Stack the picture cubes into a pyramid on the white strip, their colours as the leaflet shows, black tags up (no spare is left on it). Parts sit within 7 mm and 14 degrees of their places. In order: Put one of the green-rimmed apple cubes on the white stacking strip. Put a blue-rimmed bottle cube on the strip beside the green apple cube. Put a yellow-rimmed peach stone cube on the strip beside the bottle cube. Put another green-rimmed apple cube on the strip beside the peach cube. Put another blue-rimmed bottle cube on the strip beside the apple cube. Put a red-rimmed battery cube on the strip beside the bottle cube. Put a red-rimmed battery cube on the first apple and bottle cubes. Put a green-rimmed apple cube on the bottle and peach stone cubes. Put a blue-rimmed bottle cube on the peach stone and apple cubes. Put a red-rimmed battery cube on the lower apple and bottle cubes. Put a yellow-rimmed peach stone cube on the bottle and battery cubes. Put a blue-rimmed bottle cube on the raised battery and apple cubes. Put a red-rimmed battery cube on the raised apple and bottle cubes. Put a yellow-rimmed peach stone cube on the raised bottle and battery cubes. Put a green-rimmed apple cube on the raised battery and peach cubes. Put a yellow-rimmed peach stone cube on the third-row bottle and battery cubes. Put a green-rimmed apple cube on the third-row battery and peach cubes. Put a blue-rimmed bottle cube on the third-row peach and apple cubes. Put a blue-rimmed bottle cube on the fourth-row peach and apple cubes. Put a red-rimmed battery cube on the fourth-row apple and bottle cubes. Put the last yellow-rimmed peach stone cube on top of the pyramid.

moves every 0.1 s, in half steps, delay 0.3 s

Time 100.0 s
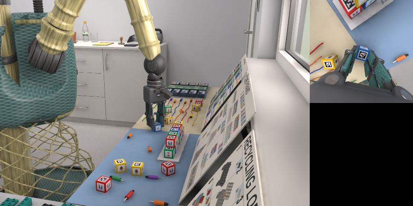C516 R501603536500600500410500456029e457434550

R526458412500536500500e489496489
R528466410498538500500
R527466406498538500500
R523468404498538500500
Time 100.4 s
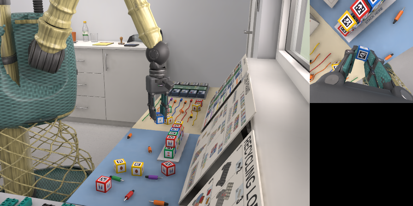C516 R504591524500600500404500472029e449429548

R523470406498538500500e515512489
R524472412498536500500e520514493
R521476422498532500500e521514490
R514494447498522500500e521514488
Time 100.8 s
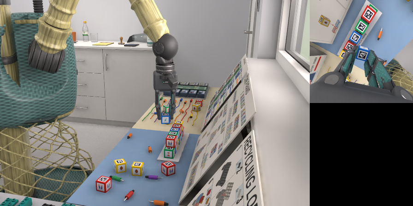C516 R510583504500600500400500501029e449430544

R508512471500512500500e519514489
R501512490
hold
R498498502498500498500
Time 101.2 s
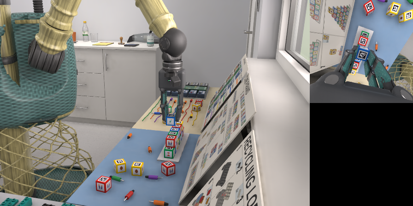C516 R515580486499600500403499525029e454434541

R500498502
hold
R500502500
R502514502
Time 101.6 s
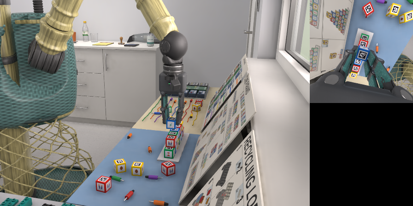C516 R515581486500600500403500526029e455434541

R504526506
R504530504
R500524502
R498514500
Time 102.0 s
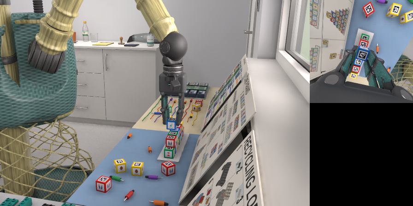C516 R515583486500600500403500526029e456436540

R498508500500500500515
R498504500
R500502502
R500500500
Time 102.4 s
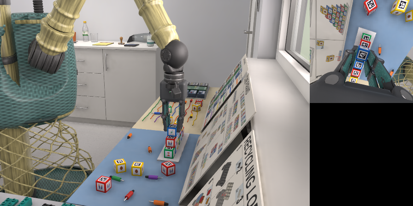C516 R516588486500600500403500526029e458438538

hold
hold
hold
R498484502
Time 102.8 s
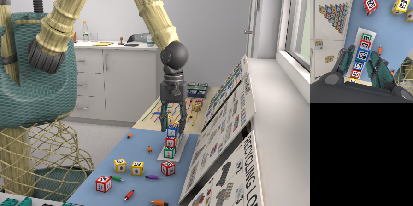C516 R516588486500600500403500526044e459438538

R498466500
R494442496e473476522
R487428487e464470525
R474438474500502500500e461474509
R461462459500504500500e465484490
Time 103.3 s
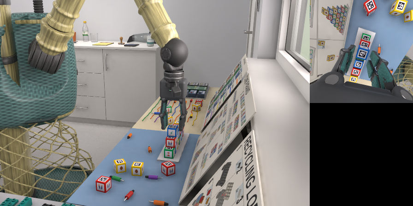C516 R516585486500600500403500526044e456436539

R450492443500504500500e472494470
R439514434500506502500e483504459
R435526432500506502500e504512468
R433532431500506500500e507514463
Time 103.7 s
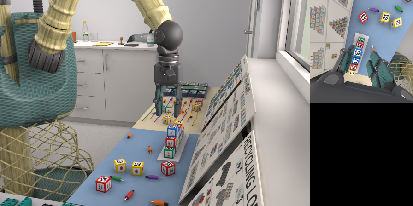C516 R510572480500600500404501527044e448431541

R433534429498506500500e509518461
R431534429498506500500e511522461
R435534430498506500500e501520452
R433534431498506502500e492522442
